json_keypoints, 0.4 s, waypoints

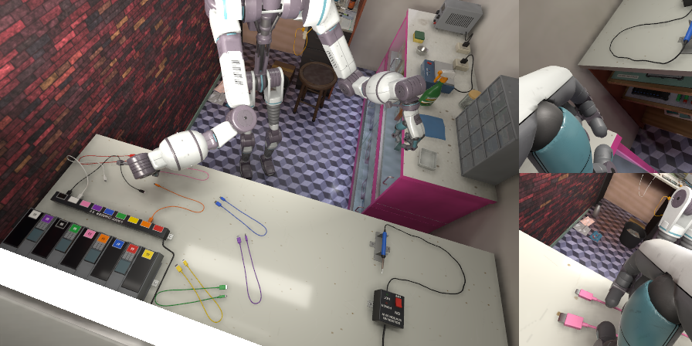R 433 -598 39, -5 -10 -99, -88 48 -1, 10, tips 24 37 133, 26 80 135, 8 54 93. L 621 482 202, 0 1 -100, -94 -34 -1, 2, tips 24 -42 133, 27 -75 135, 9 -54 93. Base. Camera 1141 -333 1102, -48 15 -86, 23 97 5
{"right": {"points": [438.7, -585.7, 158.6, 446.0, -604.7, 39.4, 419.9, -590.3, 39.3], "thumb": [24.0, 36.6, 133.3], "index": [26.3, 79.6, 135.4], "middle": [8.4, 54.1, 92.7]}, "left": {"points": [620.9, 480.4, 322.2, 610.6, 478.1, 202.1, 631.6, 485.8, 202.2], "thumb": [23.9, -41.7, 132.9], "index": [26.9, -74.9, 135.5], "middle": [9.0, -54.0, 92.8]}, "base": [0.0, 0.0, 0.000]}

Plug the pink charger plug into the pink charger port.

{"right": {"points": [427.7, -607.9, 118.6, 436.7, -627.0, -0.4, 410.1, -614.1, -0.9], "thumb": [24.1, 37.5, 133.3], "index": [26.2, 79.6, 135.4], "middle": [8.8, 54.1, 92.5]}, "left": {"points": [621.0, 480.3, 322.1, 610.6, 478.0, 202.0, 631.8, 485.7, 202.2], "thumb": [23.8, -41.5, 132.9], "index": [26.1, -74.9, 134.8], "middle": [9.0, -54.0, 93.4]}}
